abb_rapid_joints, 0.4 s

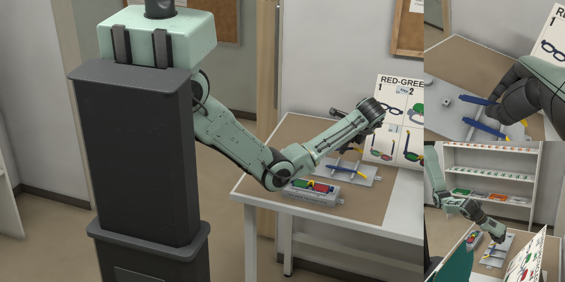R joints 41 33 77 35 -87 -26, 656 -298 93, 3 31 -95, 100 -5 1, 0, tips 19 42 149, 22 67 150, 8 53 81, -13 50 72. Torso joints 676. Base. Camera -936 -525 1078, 78 35 -52, 38 -92 -4
MoveAbsJ [40.5,33.1,77.4,34.8,-87.2,-26.4], vmax, fine, tool0;
g_MoveTo 0.0;
Set_thumb [19.0,42.4,148.6];
Set_index [21.9,67.1,150.1];
Set_middle [8.2,52.7,81.2];
Set_ring [-13.1,50.3,72.1];
Set_torso [675.7];
Set_base [0.0,0.0,0.0];

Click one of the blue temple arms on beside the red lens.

MoveAbsJ [37.3,24.9,97.0,21.0,-89.2,-28.1], vmax, fine, tool0;
Set_thumb [19.8,49.5,146.5];
Set_index [22.8,60.2,147.6];
Set_middle [8.2,53.3,76.9];
Set_ring [-13.6,51.2,68.2];
